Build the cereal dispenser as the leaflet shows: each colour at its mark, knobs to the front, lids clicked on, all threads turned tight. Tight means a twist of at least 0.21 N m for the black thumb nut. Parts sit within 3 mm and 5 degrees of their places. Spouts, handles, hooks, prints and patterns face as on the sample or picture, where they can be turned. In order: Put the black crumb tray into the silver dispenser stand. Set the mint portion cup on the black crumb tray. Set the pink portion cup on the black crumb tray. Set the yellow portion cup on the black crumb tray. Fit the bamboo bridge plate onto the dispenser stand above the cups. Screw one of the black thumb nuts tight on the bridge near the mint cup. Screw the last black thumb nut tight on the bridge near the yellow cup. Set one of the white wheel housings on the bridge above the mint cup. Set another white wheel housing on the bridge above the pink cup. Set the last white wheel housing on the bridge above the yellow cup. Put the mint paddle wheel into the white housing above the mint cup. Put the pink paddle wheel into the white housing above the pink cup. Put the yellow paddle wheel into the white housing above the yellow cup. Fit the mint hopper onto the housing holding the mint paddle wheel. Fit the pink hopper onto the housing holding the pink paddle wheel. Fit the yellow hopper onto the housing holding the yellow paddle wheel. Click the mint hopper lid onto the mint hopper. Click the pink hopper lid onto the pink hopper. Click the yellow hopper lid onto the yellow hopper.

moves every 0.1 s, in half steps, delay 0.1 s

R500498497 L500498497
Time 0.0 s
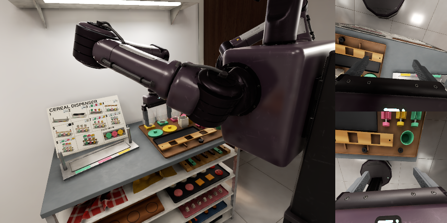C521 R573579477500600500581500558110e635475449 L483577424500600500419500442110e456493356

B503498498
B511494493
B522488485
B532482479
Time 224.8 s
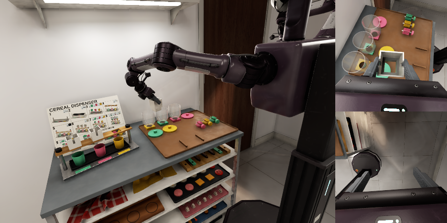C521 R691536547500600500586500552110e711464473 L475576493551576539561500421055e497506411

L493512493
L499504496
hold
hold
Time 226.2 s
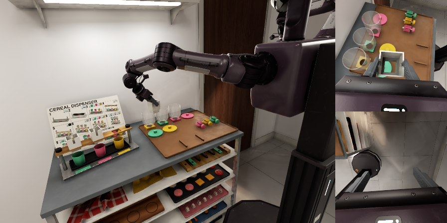C521 R691536547500600500586500552110e711464473 L473578493551577539561500420055e498506414

B500521500
L495500494502500499500 B500532500
B500542500
B500550501
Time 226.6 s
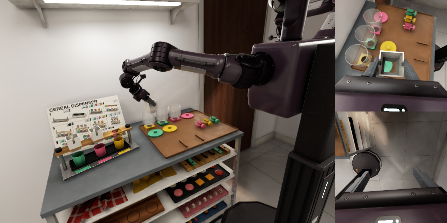C521 R685536544499600500586501552110e704464469 L467577489551577539560500420055e490506410

L498500497 B500555501
B500557500
B500558499
B500555500
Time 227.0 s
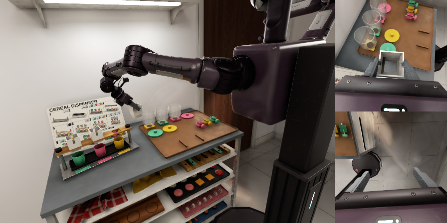C521 R662535532500600500586500552110e683464458 L445578478551577539561500420055e469506399

B500550501
B500544500
B500536500
B499525500
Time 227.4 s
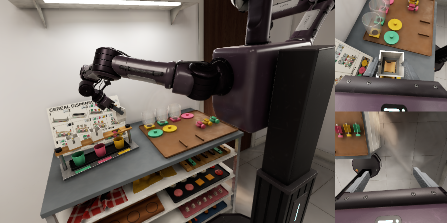C521 R641535522500600500586500552110e663464448 L424578467551576539561500420055e449506389

B499513500
hold
hold
hold
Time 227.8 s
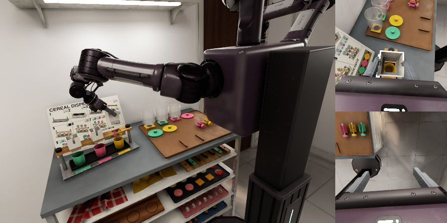C521 R636535518500600500586500552110e657464444 L418578464551576539561500420055e443506385

hold
hold
hold
hold
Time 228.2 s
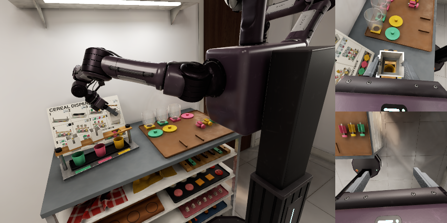C521 R636536519500600500586500552110e657464444 L419578464551577539561500420055e443506385

hold
hold
L504508499
L503522498
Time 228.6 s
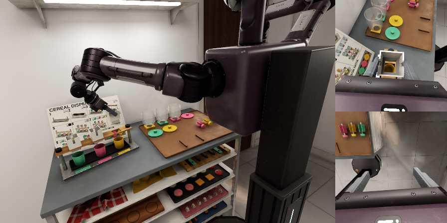C521 R636536519500600500586500552110e657464444 L419578464551577539561500420055e443506385

L502538496
L502548499
L502542499
L503526498
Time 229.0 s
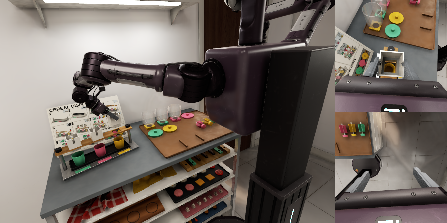C521 R636536518500600500586500552110e657464444 L419586464551577539561500420055e442510385

L503510498
hold
hold
hold
